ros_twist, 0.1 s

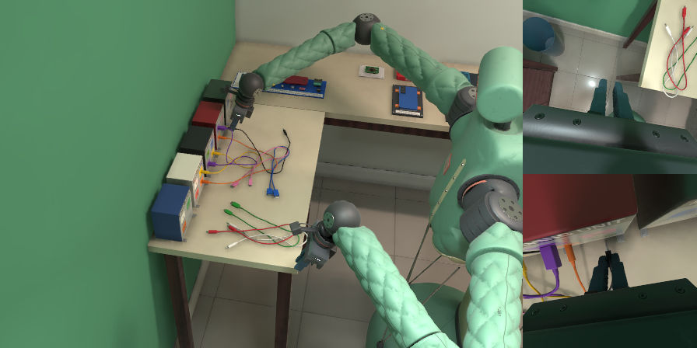R 884 -347 48, 34 -1 -94, -3 -100 0, 8. L 555 377 199, 43 -1 -90, -2 -100 0, 12. Base. Camera 519 1299 1366, 11 -72 -68, -99 -16 1

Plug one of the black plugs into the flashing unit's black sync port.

right_twist: {linear: {x: 0.022, y: 0.000, z: -0.001}, angular: {x: 0.00, y: 0.00, z: 0.00}}
right_gripper: {position: 0.000}
left_twist: {linear: {x: 0.000, y: 0.000, z: 0.000}, angular: {x: 0.00, y: 0.00, z: 0.00}}
left_gripper: {position: 0.012}
cmd_vel: {linear: {x: 0.000, y: 0.000}, angular: {z: 0.00}}
